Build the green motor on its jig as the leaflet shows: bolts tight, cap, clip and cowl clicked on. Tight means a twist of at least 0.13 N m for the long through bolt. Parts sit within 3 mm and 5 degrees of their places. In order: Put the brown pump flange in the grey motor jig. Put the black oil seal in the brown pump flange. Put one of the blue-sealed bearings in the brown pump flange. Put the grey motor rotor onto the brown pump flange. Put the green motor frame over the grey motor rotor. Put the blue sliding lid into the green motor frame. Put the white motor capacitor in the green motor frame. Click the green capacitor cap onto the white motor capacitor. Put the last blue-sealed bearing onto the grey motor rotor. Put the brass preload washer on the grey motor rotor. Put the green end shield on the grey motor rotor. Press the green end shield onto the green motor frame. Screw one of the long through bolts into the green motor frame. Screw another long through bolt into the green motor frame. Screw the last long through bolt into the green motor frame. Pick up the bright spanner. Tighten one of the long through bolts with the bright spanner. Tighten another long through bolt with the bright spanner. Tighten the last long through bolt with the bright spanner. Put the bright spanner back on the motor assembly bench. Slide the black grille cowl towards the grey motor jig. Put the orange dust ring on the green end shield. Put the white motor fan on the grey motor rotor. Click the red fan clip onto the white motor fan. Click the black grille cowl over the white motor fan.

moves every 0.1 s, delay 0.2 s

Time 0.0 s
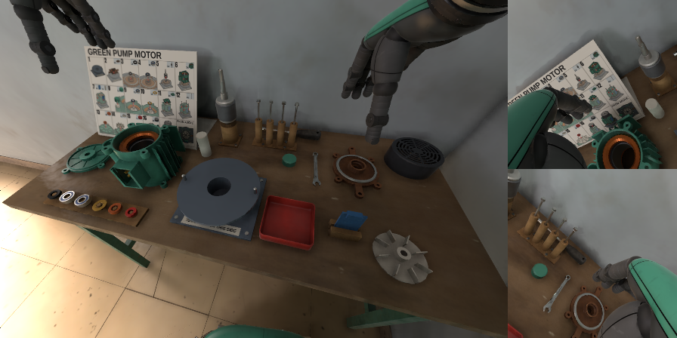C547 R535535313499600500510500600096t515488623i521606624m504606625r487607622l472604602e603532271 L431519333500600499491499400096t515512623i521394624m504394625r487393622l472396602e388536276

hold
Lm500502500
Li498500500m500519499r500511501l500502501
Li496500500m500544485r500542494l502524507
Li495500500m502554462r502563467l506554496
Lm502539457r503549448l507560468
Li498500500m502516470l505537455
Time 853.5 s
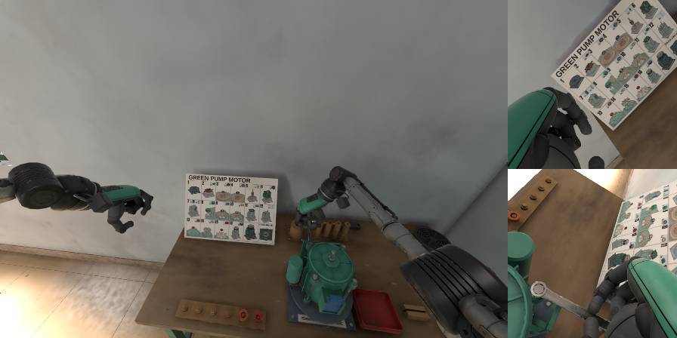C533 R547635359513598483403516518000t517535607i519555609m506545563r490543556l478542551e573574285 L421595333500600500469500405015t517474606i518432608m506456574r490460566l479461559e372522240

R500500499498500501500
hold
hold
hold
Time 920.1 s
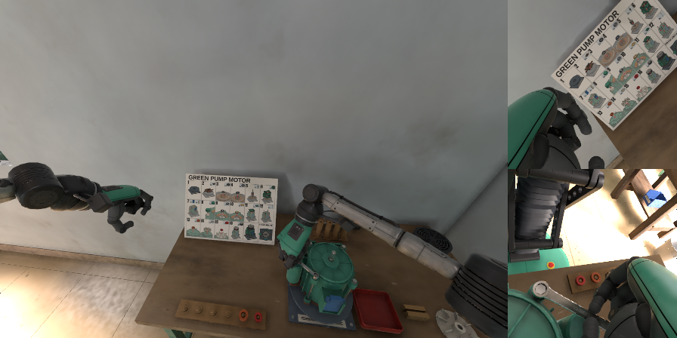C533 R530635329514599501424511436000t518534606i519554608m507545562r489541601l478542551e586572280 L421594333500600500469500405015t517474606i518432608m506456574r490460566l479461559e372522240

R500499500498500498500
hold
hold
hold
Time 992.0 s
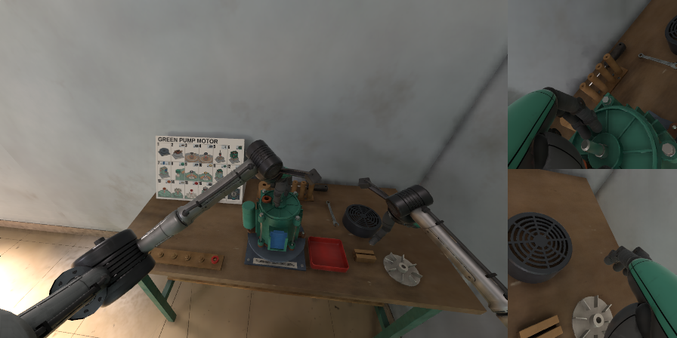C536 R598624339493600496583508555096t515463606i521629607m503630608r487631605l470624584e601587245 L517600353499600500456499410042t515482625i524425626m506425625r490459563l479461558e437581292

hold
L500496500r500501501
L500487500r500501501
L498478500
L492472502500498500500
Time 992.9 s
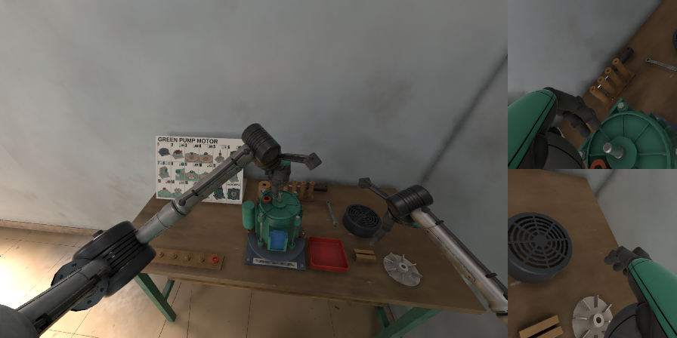C536 R598624339493600496583508555096t515463606i521629607m503630608r487631605l470624584e601587245 L514590354500600500459500409043t515483625i524424625m506424625r490460566l478461559e437577295

L492514503500498500500
L498509501
hold
hold
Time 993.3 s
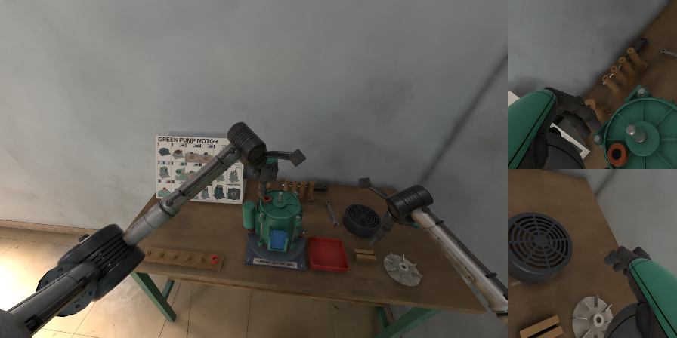C536 R598624339493600496583508555096t515463606i521629607m503630608r487631605l470624584e602587245 L506592356500600500464500407043t515483625i524424625m506424625r490460566l478461559e432579293

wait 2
Lt500502500i499497500m500503499
Lt500510501i497488502m499516491
Lt500520501i495479501m499528474
Lt500525498i494478498m500525462
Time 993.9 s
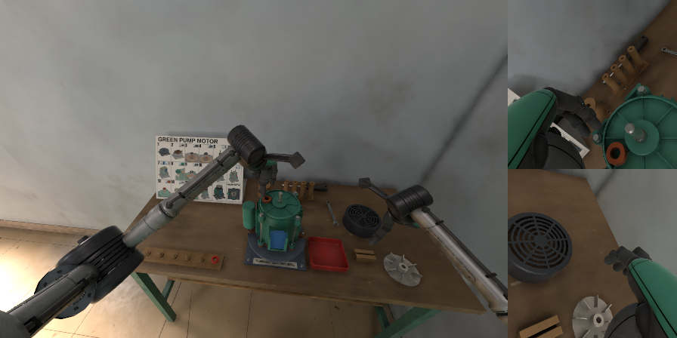C536 R598624339493600496583508555096t515463606i521629607m503630608r487631605l470624584e601587245 L506592356500600500465500407044t515484625i523422626m506426624r490460566l478461559e432579293

Lt500519497i494484496m501514466
Lm501505477
Lm500501490
Lm500500495
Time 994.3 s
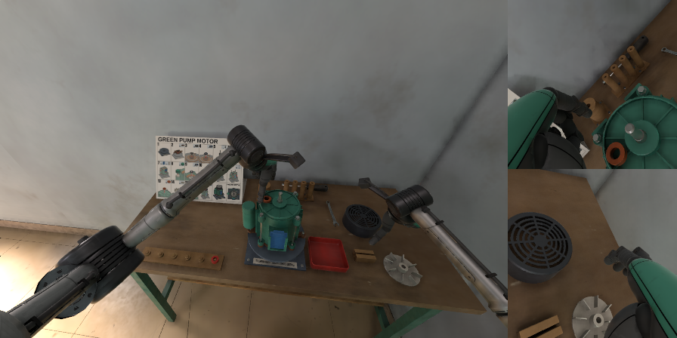C536 R598624339493600496583508555096t515463606i521629607m503630608r487631605l470624584e601587245 L506592356500600500465500407069t515510624i516396624m506456582r490460566l478461559e432579293

Lt501499500i500504501m500500498
L500502500499500500500t500494502i500513502
L500504500t500489501i500517496
L500506501498500501500t500486500i500514493
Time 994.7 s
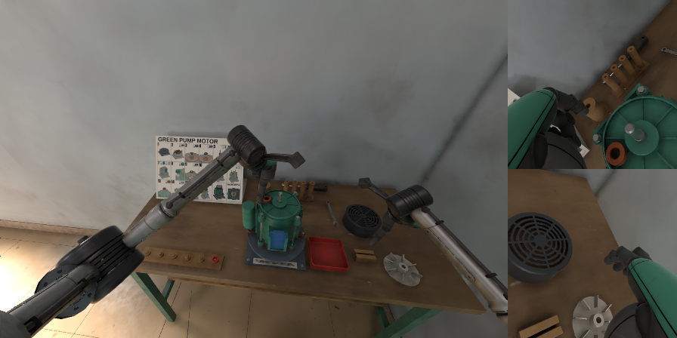C536 R598624339493600496583508555096t515463606i521629607m503630608r487631605l470624584e601587245 L506592356500600500464500407069t515511623i515397624m506456575r490460566l478461559e432579293

L500508501497499501500t500489498i500511486
L501509502496499501500t500491493i501511487
L501511502496499502500t500489486i500504493
L500511502497499502500t501490485i501503496
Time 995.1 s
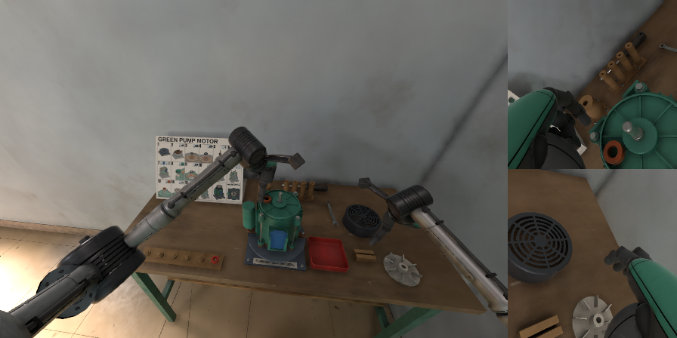C536 R598624339493600496583508555096t515463606i521629607m503630608r487631605l470624584e601587245 L506595357499600496465496406043t515496623i515419614m506456574r490460566l478461559e433579293

L500511501498500501500t500493493i500500499
L500510500499500500500t500493502i502509496m500500498r500499499l501500499
L500509500t500499498i500501500m501500500r499500500l501500500
L500508500t500498498i501503499
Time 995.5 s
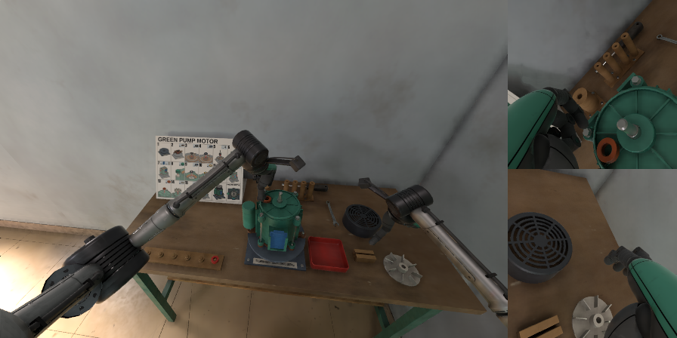C536 R598624339493600496583508555096t515463606i521629607m503630608r487631605l470624584e601587245 L506599357497600493466492406030t516485609i516423608m506456574r490460566l478461559e434579293

L500506500t499505499i499496501m500500501r500500501l500500501
L500505500t500500498
L500504500t500497499i500503500m500500499r500500499l500500499
L500503500t501490497i502510497m500500497r500500497l500500497
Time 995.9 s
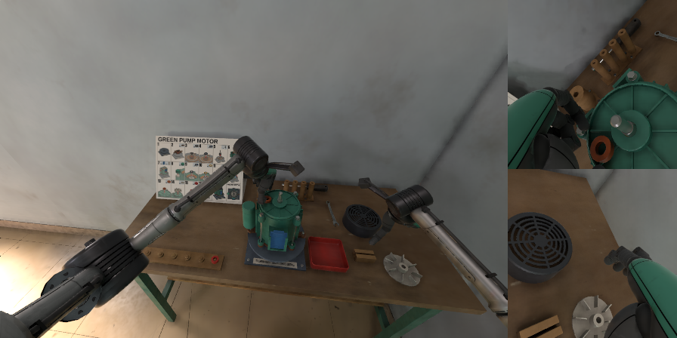C536 R598624339493600496583508555096t515463606i521629607m503630608r487631605l470624584e601587245 L506603357497600492466492406028t515484609i517425607m506456574r490460566l479461560e434581292

Lt501500499i500499501m500500501r500500501l501500500
Li499495501m500500501r500500501l500500501
hold
hold
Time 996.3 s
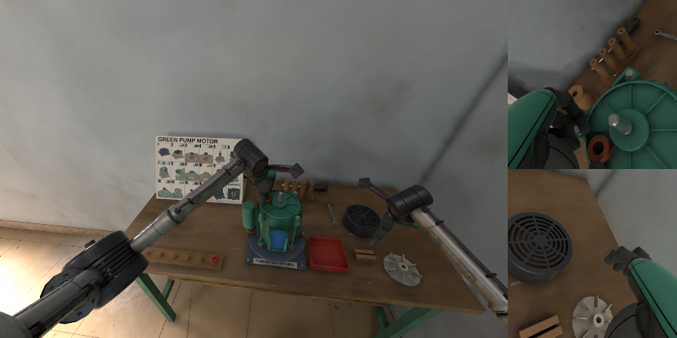C536 R598624339493600496583508555096t515463606i521629607m503630608r487631605l470624584e601587245 L506604357497600492466492406021t516479607i517428607m506457574r490460565l479461559e434581292

L500500499i500499500
L500503500
L499505500
L499506500
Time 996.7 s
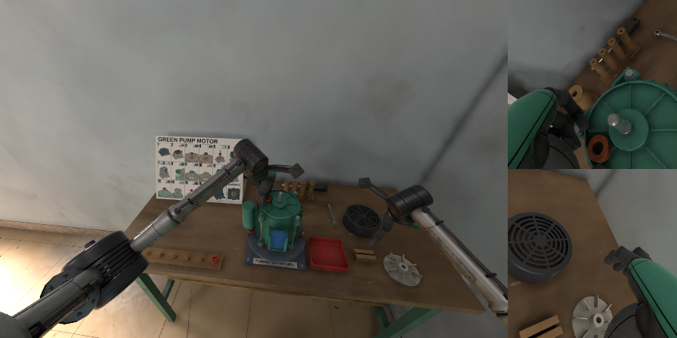C536 R598624339493600496583508555096t515463606i521629607m503630608r487631605l470624584e601587245 L506604357497600492466492406026t517482607i516424607m506456574r490460566l478461559e434581291

L500506500
L500506500
L500505500
L500504500
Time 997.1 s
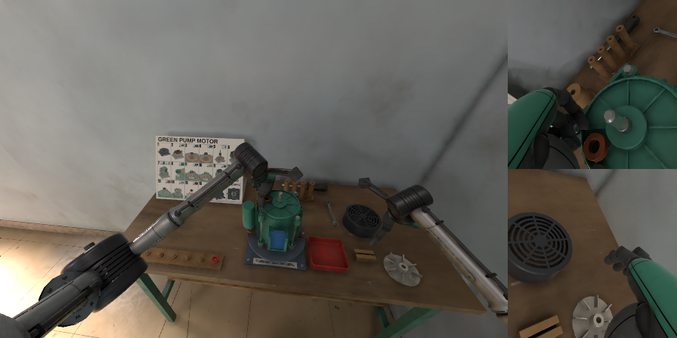C536 R598624339493600496583508555096t515463606i521629607m503630608r487631605l470624584e601587245 L506607357497600492466492406026t517482607i516424607m506456574r490460566l478461559e434582291

hold
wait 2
Lt500495500i500505501
hold
Li500505500
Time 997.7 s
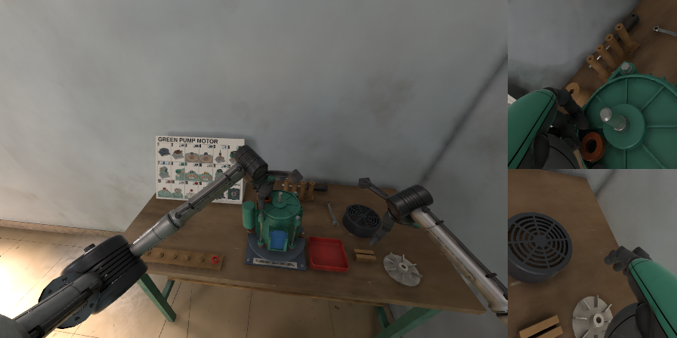C536 R598624339493600496583508555096t515463606i521629607m503630608r487631605l470624584e601587245 L506608357497600492466492406026t517482607i516424607m506456574r490460566l478461559e434582290

Li501505500
Li501505500
Lt500498500i500505500
Lt500497500i500505500
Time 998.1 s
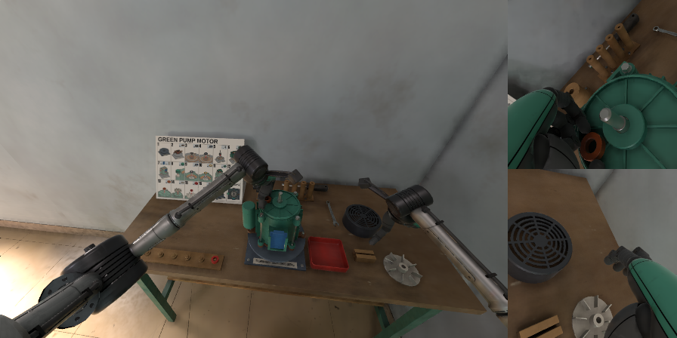C536 R598624339493600496583508555096t515463606i521629607m503630608r487631605l470624584e601587245 L506608357497600492466492406018t517477607i517431608m506456574r490460566l478461559e434582290

Li500502500
Lt500499499i500502499
Lt501496498i501504498m500500497r500500497l501500498
hold
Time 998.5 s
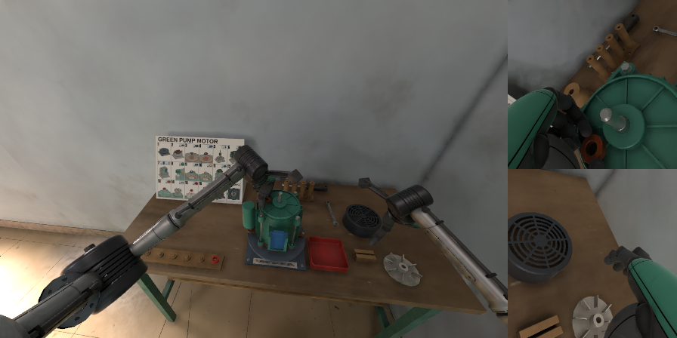C536 R598624339493600496583508555096t515463606i521629607m503630608r487631605l470624584e601587245 L506608357497600492466492406015t517476607i517435608m507456574r490460566l478461559e434582290

Lt500495498i501506498m500500497r500500497l501499497
Lm500500497r500500497
Lt500497498i501505498m500500497r500500497l501500498
L500497500t500496498i501506498m500500497r500500497l500500498
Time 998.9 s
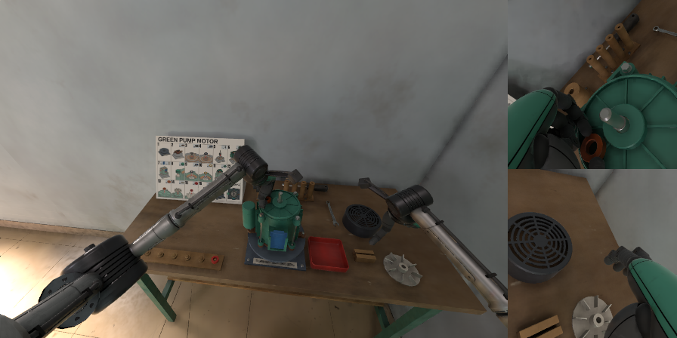C536 R598624339493600496583508555096t515463606i521629607m503630608r487631605l470624584e601587245 L506608357497600492466492406014t517475607i517434608m507456570r490460562l479460556e434582290

L500494499t500498499i501504499m500500497r500500497l500500498
L500491500t499499499i500504499r500499498l500499498
L500491500r500498500l500499499
L500493500m500500501l500500501
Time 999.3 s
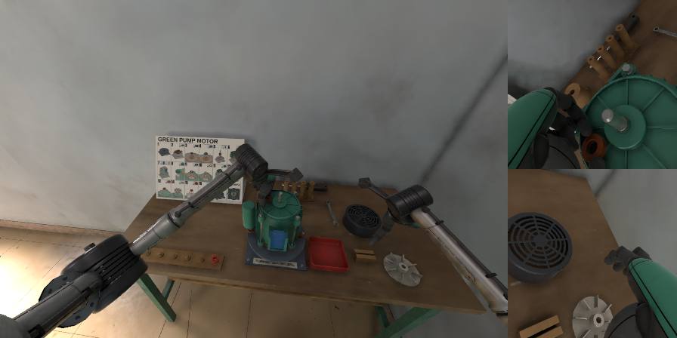C536 R598624339493600496583508555096t515463606i521629607m503630608r487631605l470624584e601587245 L506606357497600492466492406014t517474607i518434608m507456566r490460559l479460554e434582291

hold
hold
hold
L500491499502501500500
L500482499505502499500
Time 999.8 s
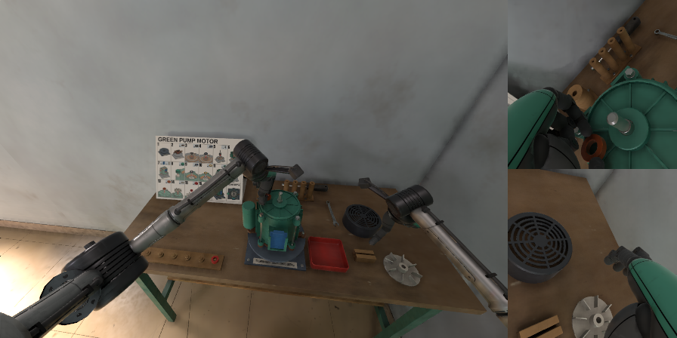C536 R598624339493600496583508555096t515463606i521629607m503630608r487631605l470624584e601587245 L506605357497600492466492406014t517475607i517434608m507456567r490458560l478460554e434581291

L499475498507503499500
L500475498508503499500e491495502
L506478496509503499500
L513484494509503499500
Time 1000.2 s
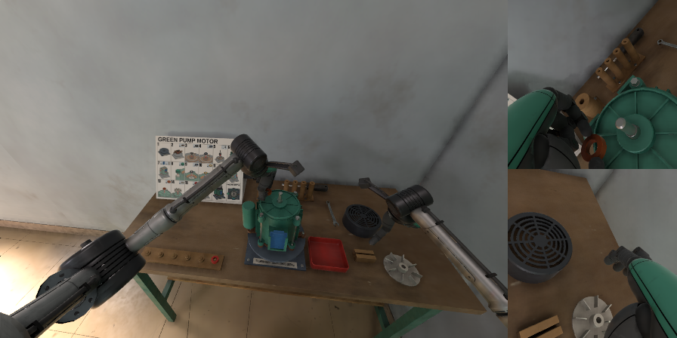C536 R598624339493600496583508555096t515463606i521629607m503630608r487631605l470624584e601587245 L506596357498600501463500407014t517475607i517434608m507456567r490458560l478460554e432580292

L520491493508503499500
L523497492507503499500
L519503493505502499500
L512507495503501499500
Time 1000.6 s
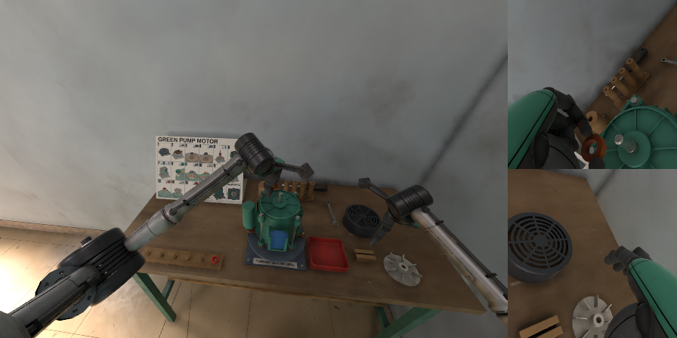C536 R598624339493600496583508555096t515463606i521629607m503630608r487631605l470624584e601587245 L513592355500599513459511410014t517475607i517434608m507456567r490458560l478460554e434580292

L505506498
hold
hold
hold
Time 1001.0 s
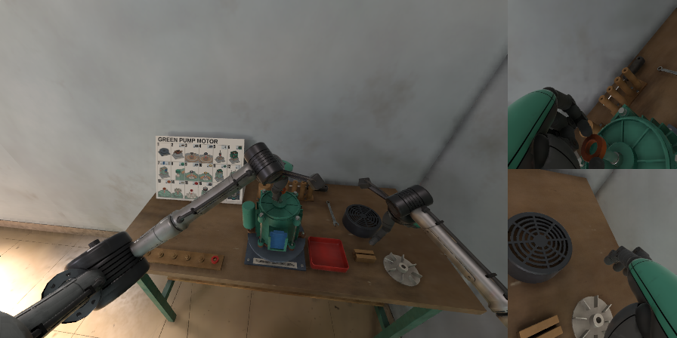C536 R598624339493600496583508555096t515463606i521629607m503630608r487631605l470624584e601587245 L517594354501599515458514410014t517475607i517434608m507456567r490458560l478460554e435581291

hold
L500501501
L500502501
L500503501
L500503500
L500503500
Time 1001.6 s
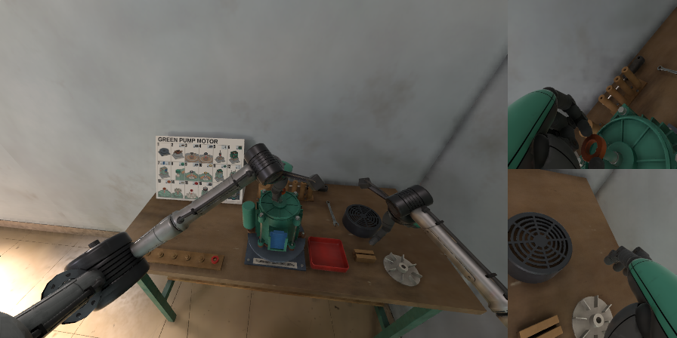C536 R598624339493600496583508555096t515463606i521629607m503630608r487631605l470624584e601587245 L517595354501599515458514410014t517475607i517434608m507456567r490458560l478460554e435582291

L500503500
L500503500
L500503500
L500503500
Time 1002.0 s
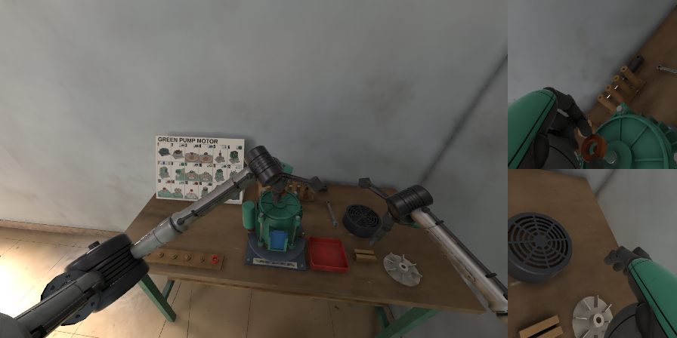C536 R598624339493600496583508555096t515463606i521629607m503630608r487631605l470624584e601587245 L517596354501599515458514410014t517475607i517434608m507456567r490458560l478460554e435582291

L500503500
L500503500
L500503500
hold
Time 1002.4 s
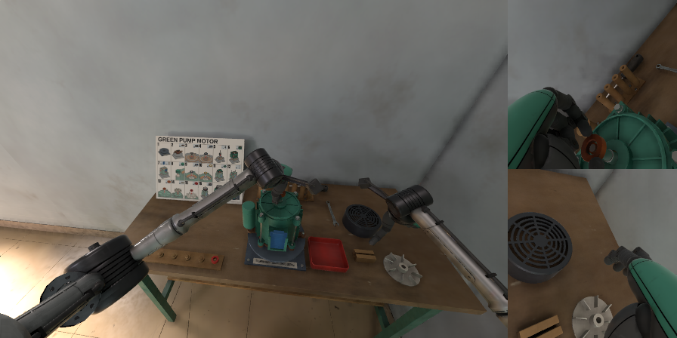C536 R598624339493600496583508555096t515463606i521629607m503630608r487631605l470624584e601587245 L517598354501599515458514410014t517475607i517434608m507456567r490458560l478460554e434582290

hold
hold
L500501500
L500503500
L500505499
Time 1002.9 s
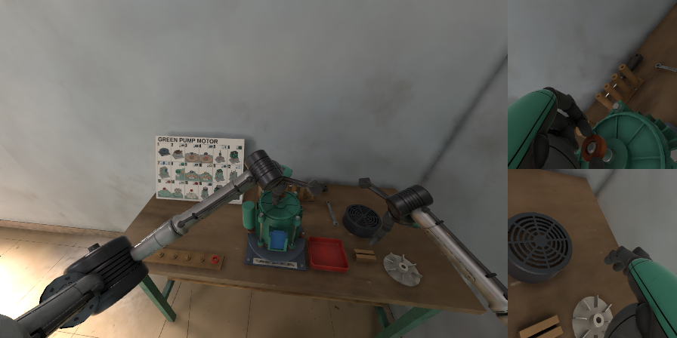C536 R598624339493600496583508555096t515463606i521629607m503630608r487631605l470624584e601587245 L517598354501599515458514410014t517475607i517434608m507456567r490458560l478460554e434583290

L499506499
L500506499
L500506500
L500506500
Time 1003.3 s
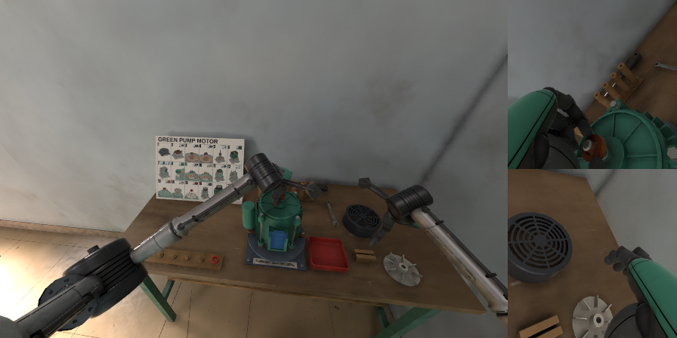C536 R598624339493600496583508555096t515463606i521629607m503630608r487631605l470624584e601587245 L517601354501599515458514410014t517475607i517434608m507456567r490458560l478460554e434584289

L500506500
L500506500
L500506500
L500506499
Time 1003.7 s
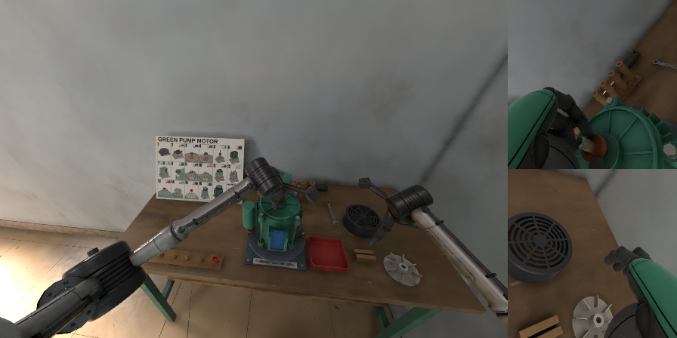C536 R598624339493600496583508555096t515463606i521629607m503630608r487631605l470624584e601587245 L517603354501599515458514410014t517475607i517434608m507456567r490458560l478460554e434584289

L500499500t499498499i501505497
L501498499
Ll500500499
Lm500500499
